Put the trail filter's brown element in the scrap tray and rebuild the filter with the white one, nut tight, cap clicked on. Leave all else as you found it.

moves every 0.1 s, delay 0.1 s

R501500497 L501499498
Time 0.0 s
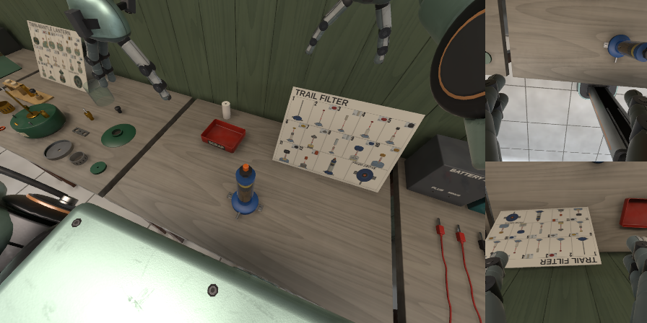C554 R556549362500600500407500536126t500425646i512574647m488574647e556516286 L444555338500600500593500464126t500575645i512426647m488426647e400486271

hold
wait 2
R500499497
hold
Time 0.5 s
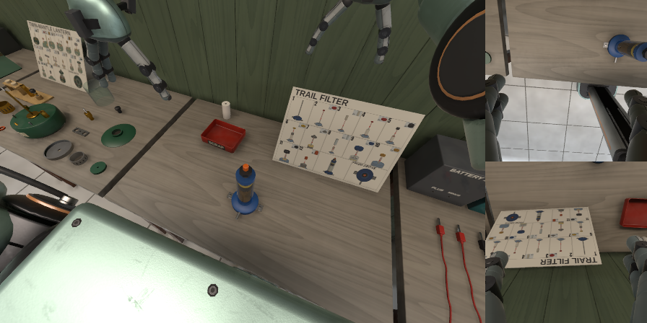C554 R556549362500600500407500536126t500425646i512574647m488574647e556516286 L444555338500600500593500464126t500575645i512426647m488426647e400486271

hold
hold
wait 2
R501498497e500497499 L500497499
R501494497e500493499 L500493499e501494502
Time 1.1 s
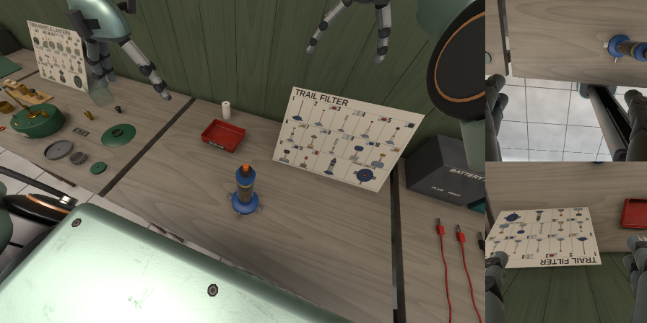C554 R556549362500600500407500536126t500425646i512574647m488574647e556517287 L444555338500600500593500464126t500575645i512426647m488426647e400486271

R501488497e500489500 L500488498e501489501
R501484497e500485501 L501483497e501483501
R501479497e501482501 L501478498e502478501
R501474497e502486504 L501474498e503475501
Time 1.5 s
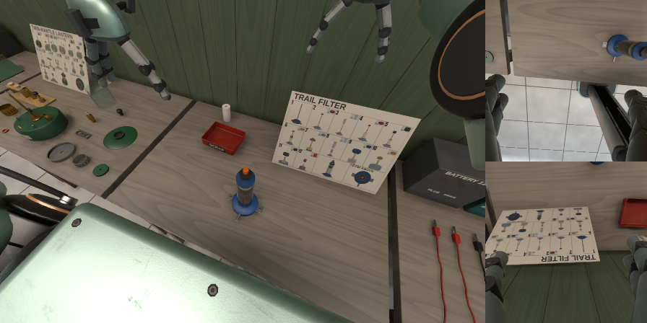C554 R556549362500600500407500536126t500425646i512574647m488574647e556517286 L444555337500600500593500464126t500575645i512426647m488426647e400487271

R501470497e501483503 L501470498e504474499
R501471497e501478501 L500470499e504474499
R500475497e500478500 L500475499e502476501
R500476497e500478500 L500476498e502476502
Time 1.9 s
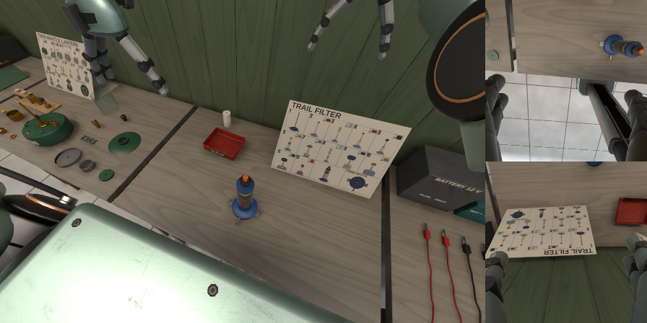C554 R556547362500600500407500536126t500425646i512574647m488574647e557518287 L444553338500600500593500464126t500575645i512426647m488426647e401487270

R500476498e500478501 L501476498e502476501
R501477498e501479501 L501476498e502476501
R501475497e501478500 L501474498e502476501
R501476497e500478500 L500475498e502477501
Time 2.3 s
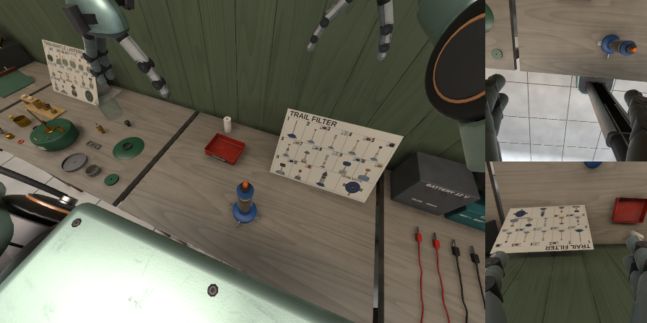C554 R556547362500600500407500536126t500425646i512574647m488574647e557518287 L444553337500600500593500464126t500575645i512426647m488426647e401487270

R501476497e500478501 L500476498e501477502
R501476497e500478501 L501476498e502476502
R500476497e500478500 L501476499e502476501
R501475498e500478501 L501475499e502476501
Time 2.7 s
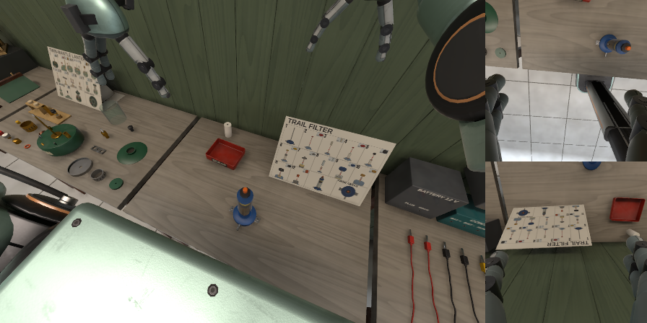C554 R556547362500600500407500536126t500425646i512574647m488574647e557518287 L444553337500600500593500464126t500575645i512426647m488426647e401487270

R501476497e500479501 L501476498e501477502
R501476497e501478500 L500475498e502476501
R501476497e500478501 L500475498e502476501
R501479497e500479501 L500479498e500477503
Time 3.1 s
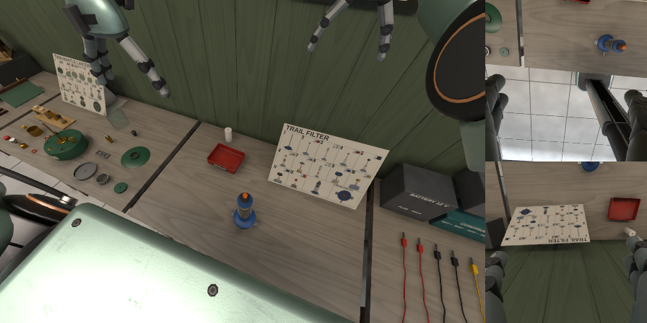C554 R556547362500600500407500536126t500425646i512574647m488574647e557518287 L444553338500600500593500464126t500575645i512426647m488426647e401487270

R501486497e499477498 L501485498e499482504
R500492497e499484498 L501491498e500489503
Re500495499
hold
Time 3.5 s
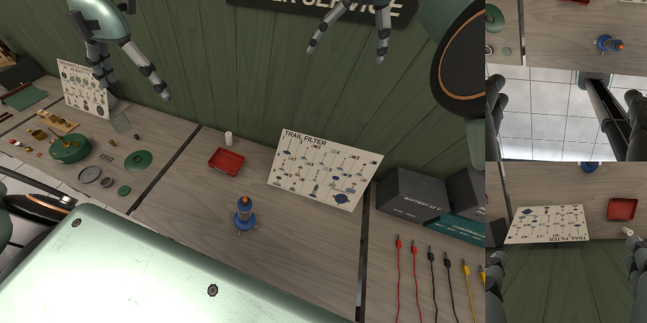C554 R556549362500600500407500536126t500425646i512574647m488574647e556516286 L444555338500600500593500464126t500575645i512426647m488426647e400487271

hold
hold
hold
B499500499
B493499493
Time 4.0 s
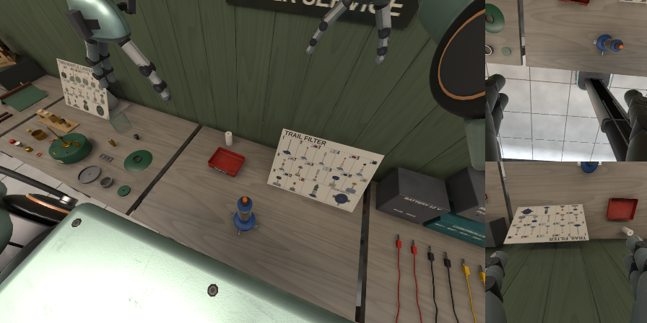C554 R556549362500600500407500536126t500425646i512574647m488574647e556516286 L444555338500600500593500464126t500575645i512426647m488426647e400486271

B484497482
B472495470
B463493460
B453492450
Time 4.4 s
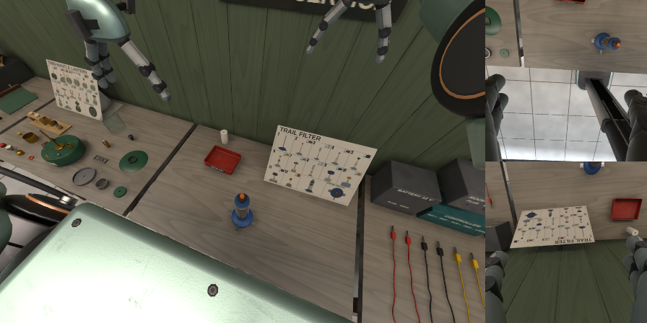C555 R556549362500600499407500536126t500425646i512574647m488574647e557515283 L444555337501600499593499464126t500575645i512426647m488426647e400486268

B446491443
B439490435
B436490430
B431490425
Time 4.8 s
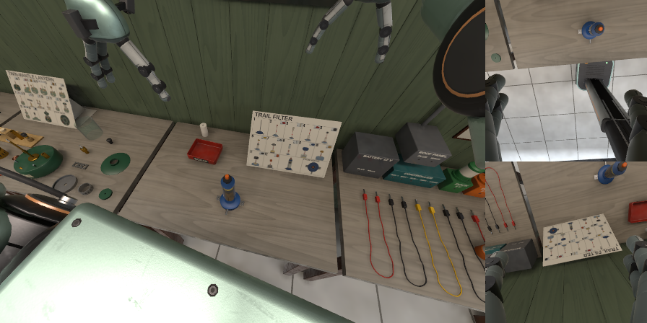C554 R556548362500600500407500536126t500425646i512574647m488574647e555515286 L444554337500600500593500464126t500575645i512426647m488426647e399487270

B430490425
B431490425
B434491428
B436491431
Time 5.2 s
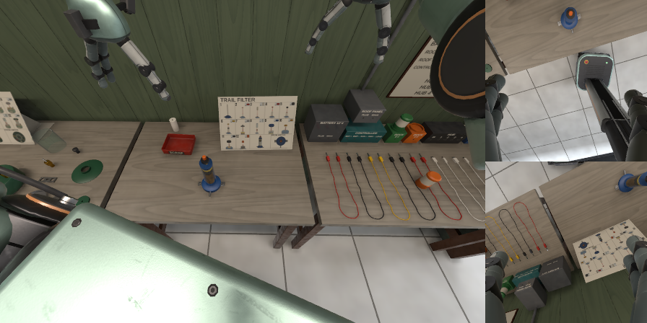C554 R556549362500600500407500536126t500425646i512574647m488574647e556515286 L443555337500600500593500464126t500575645i512426647m488426647e399487271

B443491438
B451492446
B458493455
B467494464
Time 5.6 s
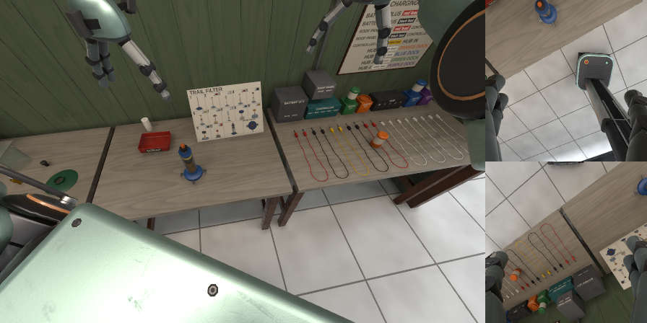C554 R556548362500600500407500536126t500425646i512574647m488574647e556516288 L444554338500600500593500464126t500575645i512426647m488426647e400486273

B478496476
B489498487
hold
hold
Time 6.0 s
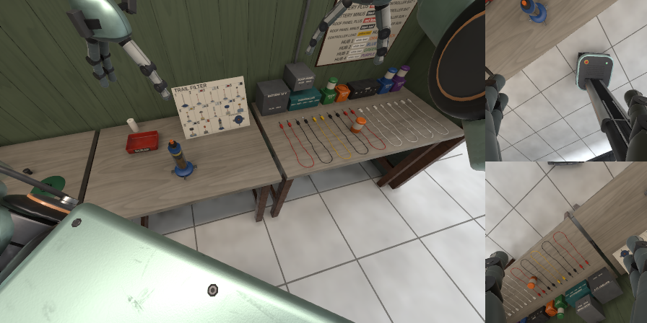C554 R556549362500600500407500536126t500425646i512574647m488574647e556516288 L444555338500600500593500464126t500575645i512426647m488426647e400486273

hold
hold
hold
hold
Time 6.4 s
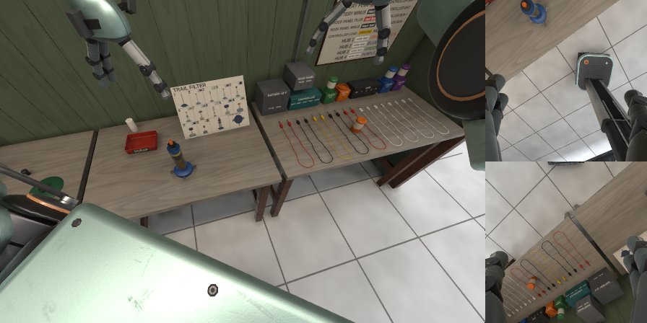C554 R556549362500600499407500536126t500425646i512574647m488574647e556516285 L444555338500600500593499464126t500575645i512426647m488426647e400486270

hold
hold
hold
hold
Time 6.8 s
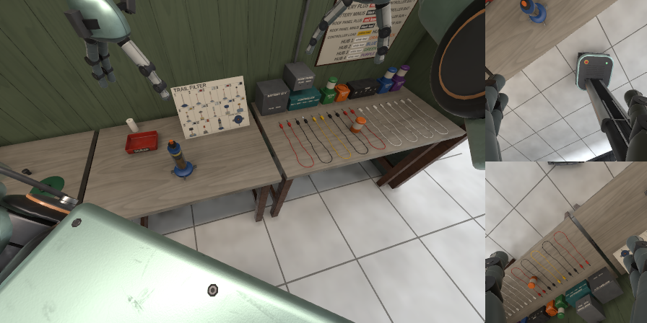C554 R556548362500600500407500536126t500425646i512574647m488574647e556516287 L444555338500600500593500464126t500575645i512426647m488426647e400486272

hold
L502500497500500499500
L505502498500500497500
L508506500500501495500
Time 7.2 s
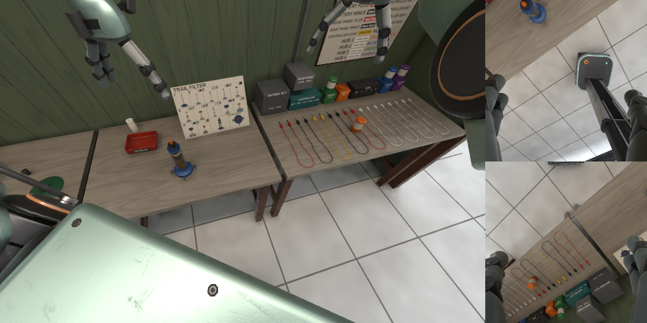C554 R556549362500600500407500536126t500425646i512574647m488574647e556516286 L444555337501600500593499464126t500575645i512426647m488426647e400487271

L512510503500501492500
L517514505500500489500
L521516507500500487500
L526518507500500484500
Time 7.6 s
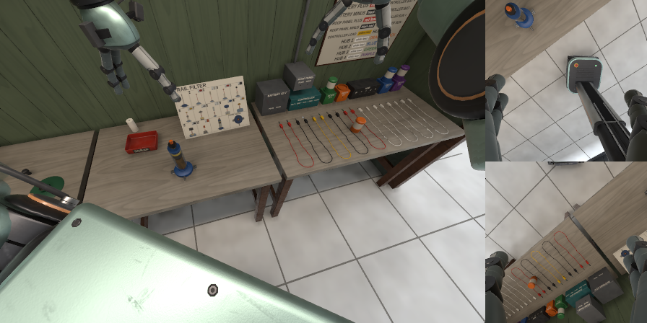C554 R556549362500600500407500536126t500425646i512574647m488574647e556516287 L449559339512599499592489463126t500575645i512426647m488426647e397490275

L529518506500499482500
L531518506499497480500
L534518506499496477500
L536517507499494475500
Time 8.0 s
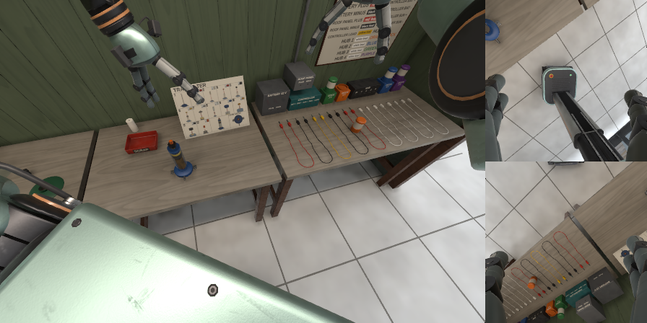C554 R556549362500600500407500536126t500425646i512574647m488574647e556516286 L461567343536593499587466465126t500575645i512426647m488426647e392497281

L536514508498492474500
L535512509497490473500
L533509511496488473500
L530507512495485473500
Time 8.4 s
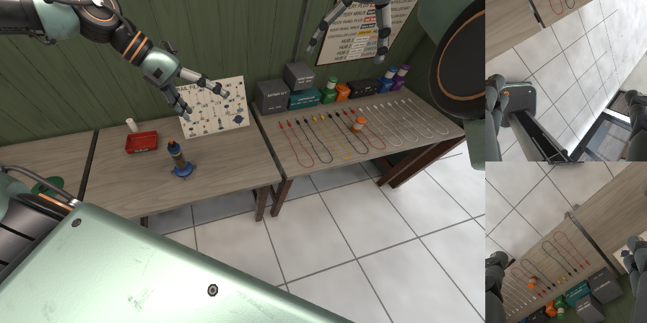C554 R556549362500600500407500536126t500425646i512574647m488574647e556516286 L477573347567574502572435475126t500575645i512426647m488426647e384513289

L525506514494483473500
L520506516493480473500
L512508518492478474500
L505509518491477477500
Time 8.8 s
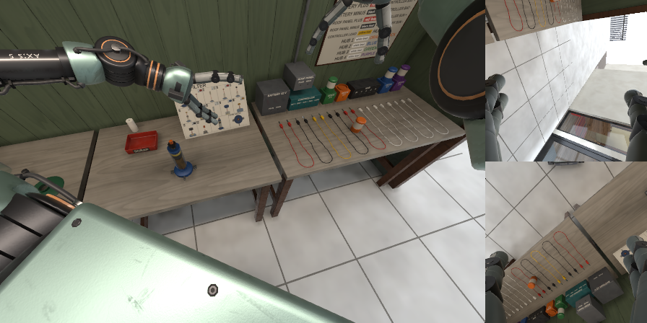C554 R556549362500600500407500536126t500425646i512574647m488574647e556516286 L488576355589544516545411497126t500575645i512426647m488426647e378532294

L500512519489476478500
L494515518488475480500
L489519517487475482500
L484523515487475484500
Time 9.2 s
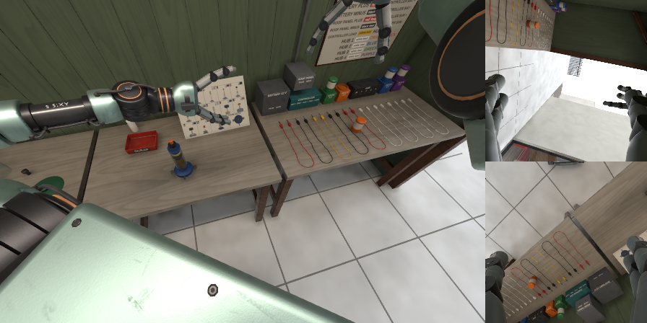C554 R556549362500600500407500536126t500425646i512574647m488574647e557516286 L488581364589519542511403521126t500575645i512426647m488426647e375555291

L481526512486475486500e501543481
Re500501501 L479529508485477488500e503540480
L478532504485478490500
L477533501485479492500
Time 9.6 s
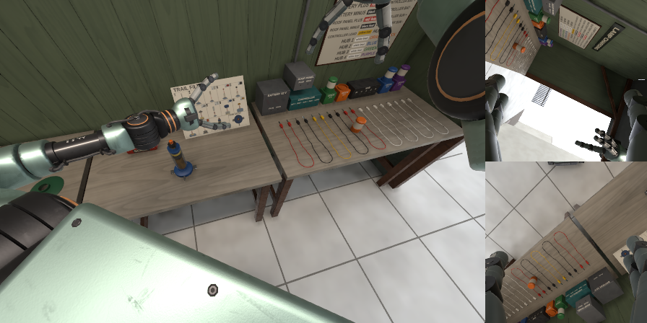C554 R556549362500600500407500536126t500425646i512574647m488574647e557516286 L480592371573513568480410539126t500575645i512426647m488426647e375573284

L478532497486481493500
L480530495487483494500
L482528493488485495500
L485524492489487496500
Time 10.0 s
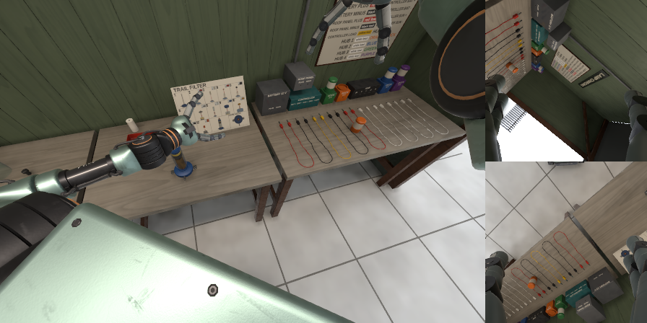C554 R556549362500600500407500536126t500425646i512574647m488574647e557516286 L471607372553521582458423547126t500575645i512426647m488426647e377586275

L487521491490489497500
L490516492492492498500
L493512493494494499500
L496507495
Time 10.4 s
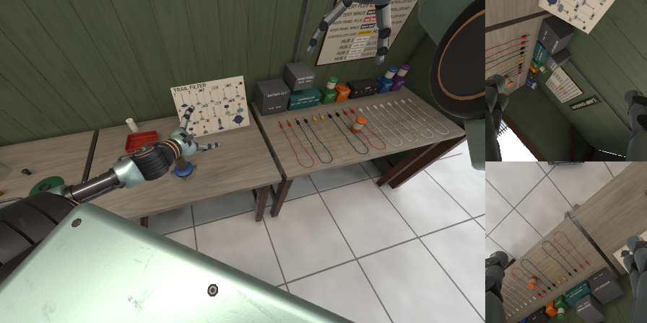C554 R556549362500600500407500536126t500425646i512574647m488574647e556516286 L465616369541531586447432550126t500575645i512426647m488426647e379592269

L498502497499498500500
hold
L500498498500500500500
hold
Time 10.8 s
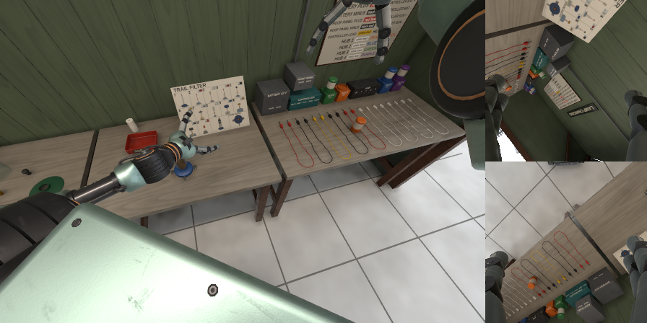C554 R556549362500600500407500536126t500425646i512574647m488574647e556516286 L464619368538533586444434550126t500575645i512426647m488426647e380594267

Lt500498500i500502500m500502500
L496501500497498499500t500490500i500510500m500510500
L490504502493494499500t500488500i500512500m500512500
L485507504489491498500t500489500i500511500m500511500
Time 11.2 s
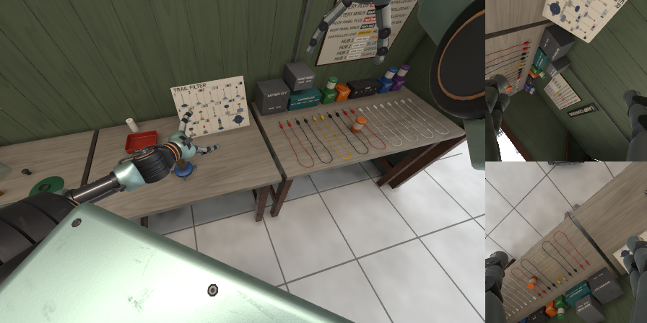C554 R556549362500600500407500536126t500425646i512574647m488574647e556516286 L463619368538534586444435551125t500572646i512429647m488429647e379593268

L481508505486489497500t500492500i500511500m500511500
L479509505484488497500t500494500i500511500m500511500
L479509505484488497500t500495500i500511500m500511500
L479509505484488497500t500494500i500511500m500511500
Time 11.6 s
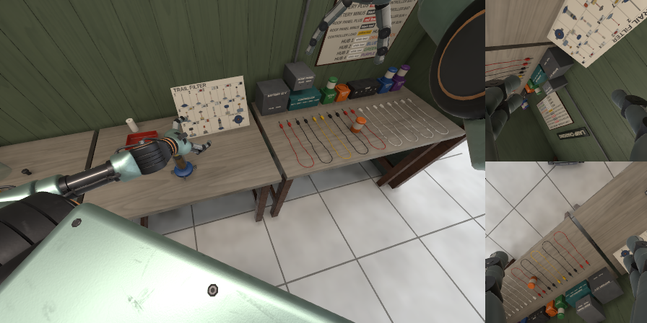C554 R556549362500600500407500536126t500425646i512574647m488574647e556516286 L455623371527549583434447553098t500559646i512444647m488444647e376585275

L479509505485488497500t500493499i500511496m500511496
R501499496 L478509506485488497500t500492499i500511492m500511492
L478510506484488498500t500492499i500505495m500505495
L478509506484488498500t500491497i500503495m500503495
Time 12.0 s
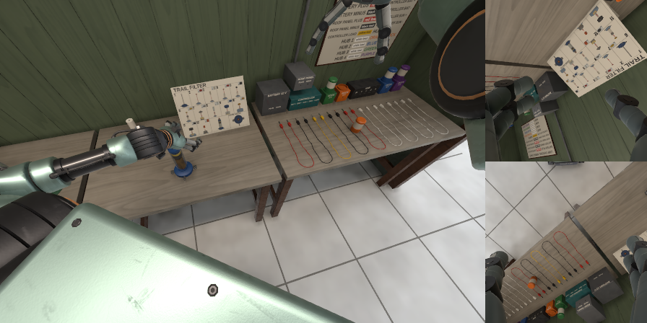C554 R556549362500600500407500536126t500425646i512574647m488574647e556516286 L446628373516566574422462550075t500551645i512459643m488459643e375579281

L479510506484488497500t500491494
L478510506485487497500t500497500i500503499m500503499
L479510505485488497500t500502502i500500499m500500499
L479509506485488497500t500497497
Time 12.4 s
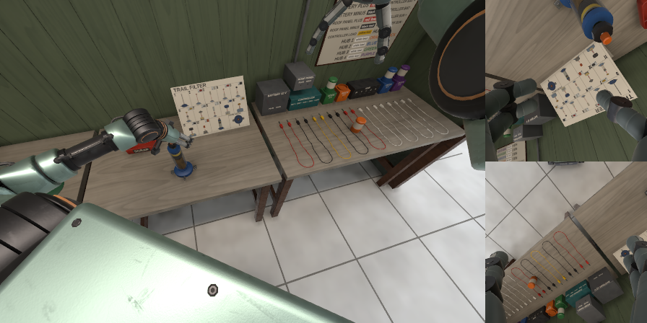C554 R556549362500600500407500536126t500425646i512574647m488574647e557516286 L437633376507581559412477542062t500542641i512462639m488462639e378583283

L478509506484488497500t500492497i500504499m500504499
L478510506485488498500t500498497i500499500m500499500
L478510506485487498500t500501498i500499500m500499500
L479510506485487497500t500501497
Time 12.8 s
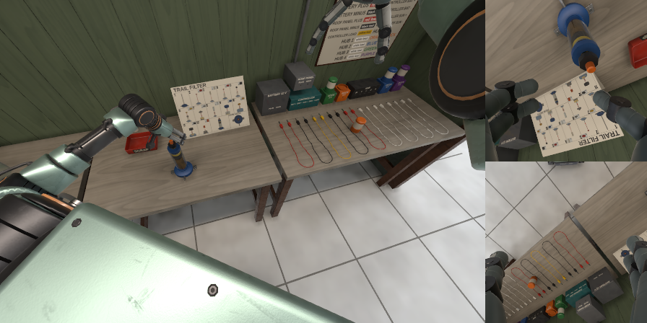C554 R556549362500600500407500536126t500425646i512574647m488574647e557516286 L427638379503592540405489531057t500538640i512464638m488464638e385591288

L478510507485488497500i500499500m500499500
L481509505487490498500
L485507504489492499500
L491504502493494500500
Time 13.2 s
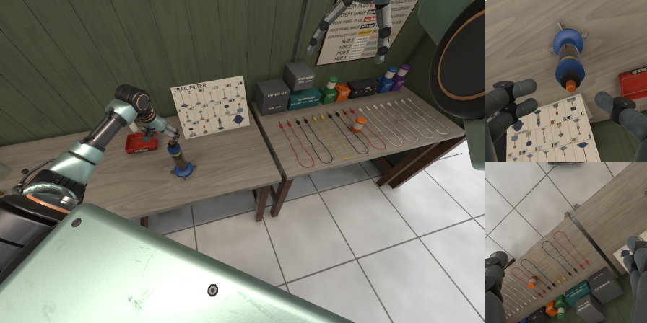C554 R556549362500600500407500536126t500425646i512574647m488574647e556516286 L419643382502598520401499516060t500539638i512462638m488462638e393597294

hold
L500498498
hold
hold
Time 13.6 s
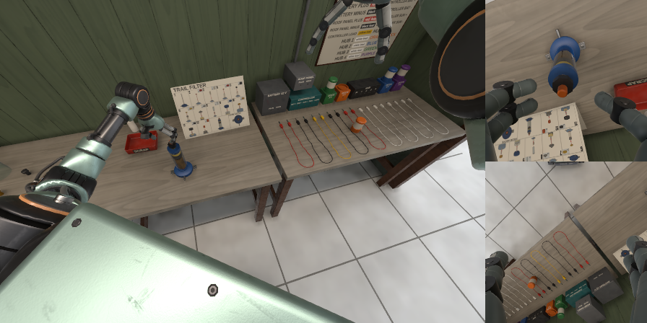C554 R556549362500600500407500536126t500425646i512574647m488574647e556516286 L416645382502599514401500511060t500539637i512462638m488462638e396598297

hold
hold
L501498497
L501497497
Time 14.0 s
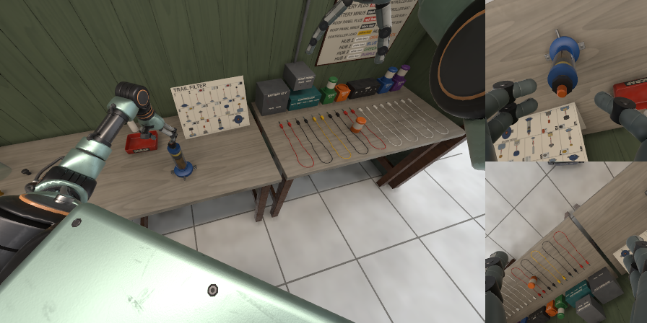C554 R556549362500600500407500536126t500425646i512574647m488574647e557516286 L416645382502599514401500510060t500539637i512462638m488462638e396598297

hold
hold
hold
L501501501499506500500t500497497i500506492m500506492
L502503503498511500500t500489492i500512492m500512492
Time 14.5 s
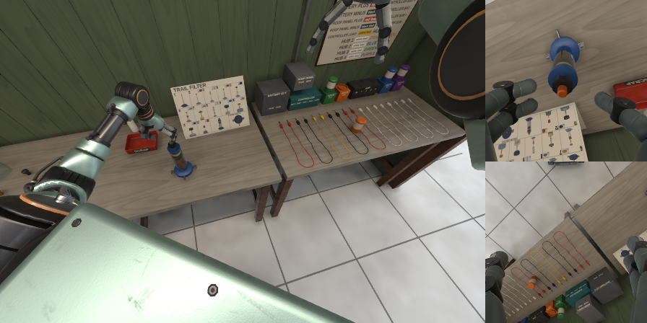C554 R556549362500600500407500536126t500425646i512574647m488574647e556516286 L416644382502599514401500510060t500539637i512462638m488462638e396598297

L502504505498515501500i500512494m500512494
L502504506498517502500t500492495i500510498m500510498
L502506506497519502500
L502506506497519502500t500497500i500505500m500505500
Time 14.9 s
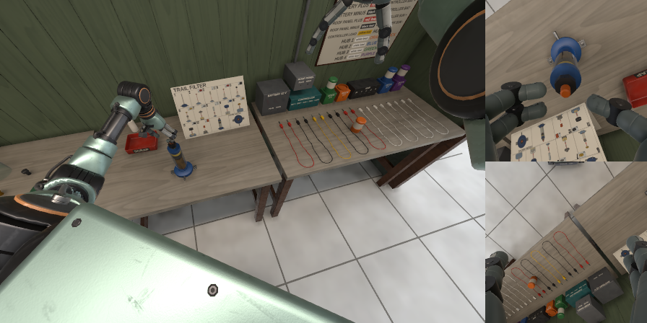C554 R556549362500600500407500536126t500425646i512574647m488574647e556516286 L417646384503599510405500530037t500528630i512474631m488474631e401600300

L502505506497519502500t500497500
L502505506497519502500t500495500i500500499m500500499
L502505506497519501500i500501500m500501500
L502506506497519501500
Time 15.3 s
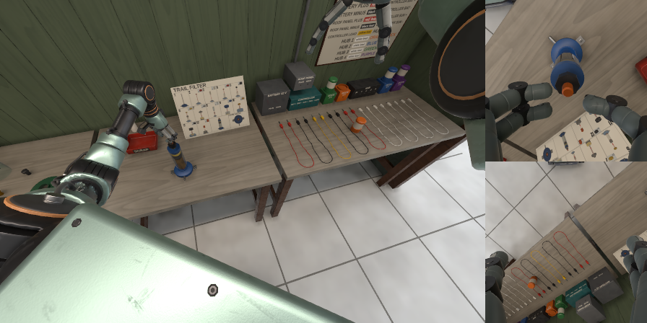C554 R556549362500600500407500536126t500425646i512574647m488574647e556516286 L417649387503600504416500555029t500524629i512479631m488479631e408601306

L502507506497518502500t500499500
L502509506498517502500
L502515503499511501500
L501520500500505501500
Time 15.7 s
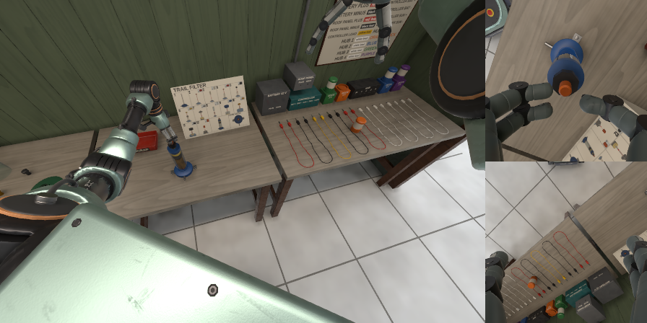C554 R556549362500600500407500536126t500425646i512574647m488574647e556516286 L418653391502600499434502575026t500522629i512479631m488479631e415600311

L501519498
L500513498
L500506498500500500500
hold
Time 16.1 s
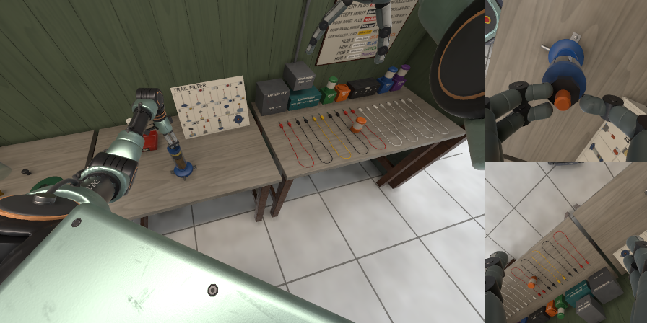C554 R556548362500600500407500536126t500425646i512574647m488574647e556516286 L418661391501600499437502578025t500522629i512479631m488479631e418601311

hold
hold
Lt500496500i500505500m500505500
L501499498
Lt500496500i500505500m500505500
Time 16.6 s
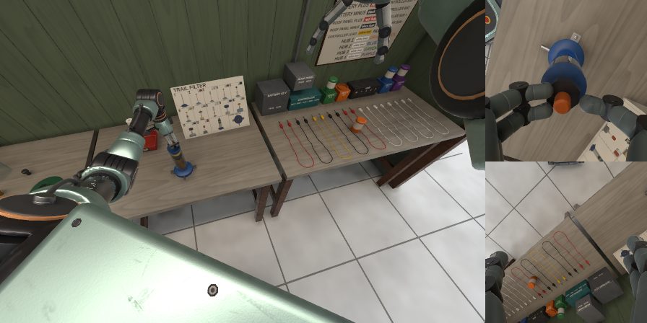C554 R556549362500600500407500536126t500425646i512574647m488574647e556516286 L418661391501600499437502578024t500521629i512480631m488480631e418601311

Lt500497500i500505500m500505500
Lt500497500i500505500m500505500
Lt500497500i500505500m500505500
Lt500496500i500505500m500505500
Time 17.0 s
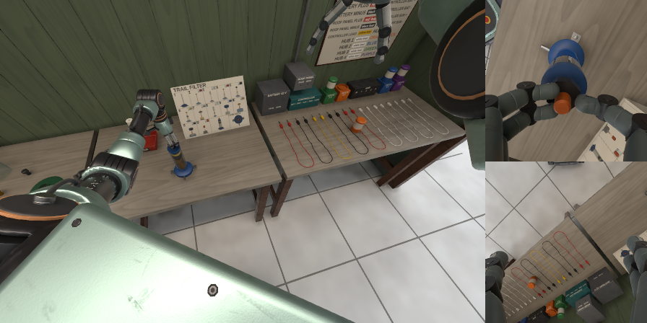C554 R556549362500600500407500536126t500425646i512574647m488574647e556516286 L418662391501600499437502578013t500517630i512486631m488486631e418601312

Lt500496500i500500499m500505500
L500498499t500496499m500501499
Lt500496499i500499499m500500499
Lt500499498i500504498m500503498
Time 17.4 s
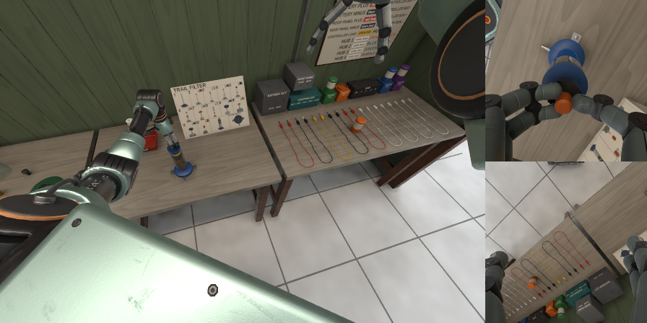C554 R556548362500600500407500536126t500425646i512574647m488574647e556516286 L418661391501600499437502578007t500513630i512488631m488490631e418601312

Lt500497498i500507498m500506497
Lt500497498m500507497
Lt500496498i500507498
Lt500495497i500506497m500506497
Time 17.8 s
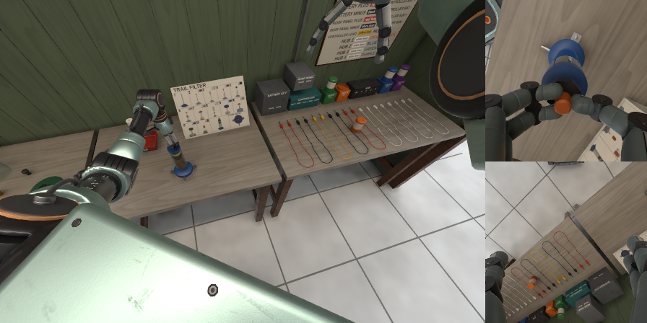C554 R556549362500600500407500536126t500425646i512574647m488574647e556516286 L418661391501600499437502578005t500512629i512489631m488491631e418601312

Li500506497m500506497
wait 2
Lt500494497i500507497m500507497
L500495499
L500492499
L500491499
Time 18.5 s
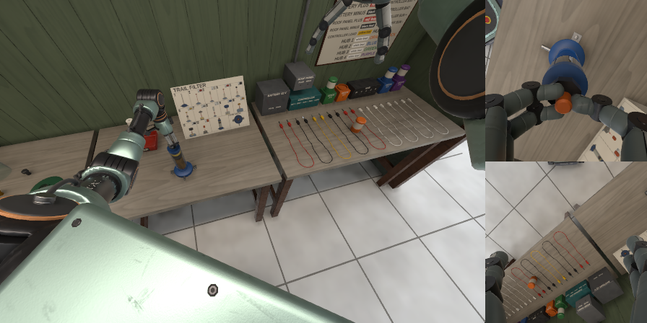C554 R556549362500600500407500536126t500425646i512574647m488574647e556516286 L418661391501600498437502578004t500512629i512490631m488492631e418601312

L500489499t500492495i500508496m500507496
L500490498
L500491499
L501492499
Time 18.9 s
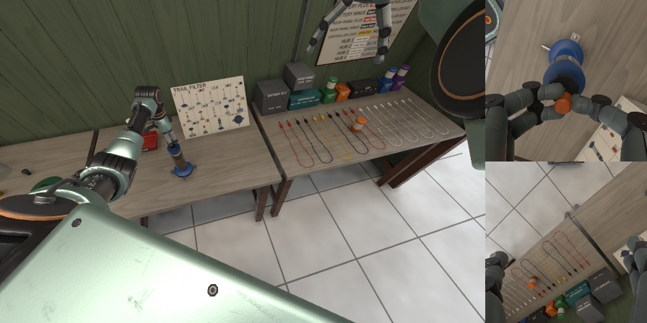C554 R556548362500600500407500536126t500425646i512574647m488574647e556516286 L418658391501600499437502578003t500511629i512490631m488493631e417601312

L501492498
hold
hold
hold
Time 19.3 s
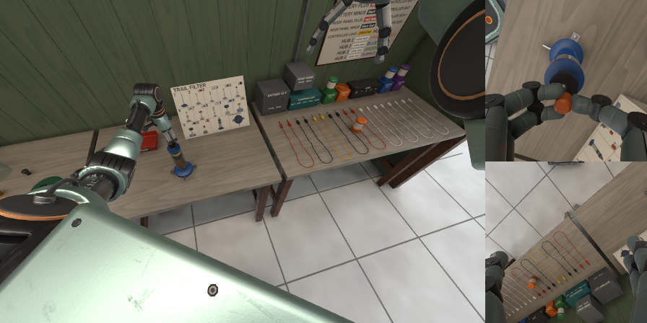C554 R556549362500600500407500536126t500425646i512574647m488574647e556516286 L418656391501600499437502578003t500511629i512490631m488493631e416600311

hold
L494492492t500494497
L487488484
L479503473i500507496m500506497
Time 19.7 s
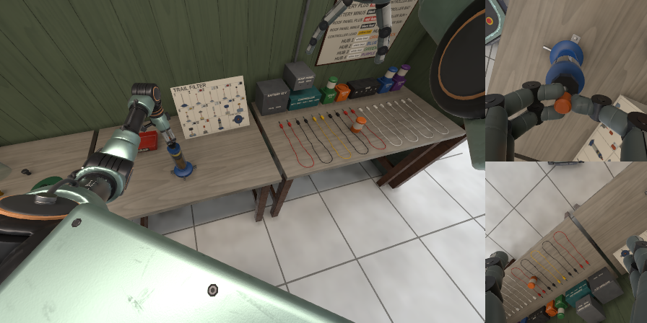C554 R556549362500600500407500536126t500425646i512574647m488574647e556516286 L416654389501600499437502578003t500511629i512490631m488493631e415600311

L474524466t500495497m500505497
L471535463t500495498m500505498
L470536463500499499500
L471536464
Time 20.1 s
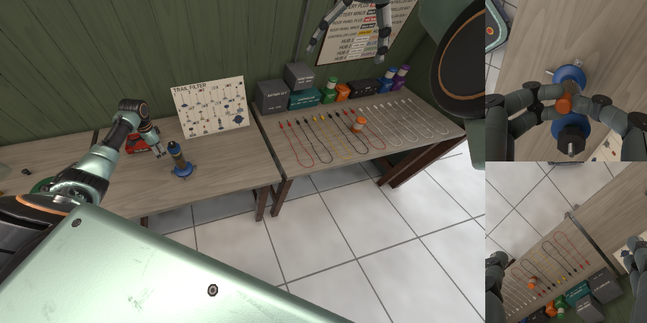C554 R556548362500600500407500536126t500425646i512574647m488574647e557516286 L406664376501600499437502578003t500512629i512490631m488493631e402602299

L471536464i500506497
L472538464499500500500
L474538467
L477542471
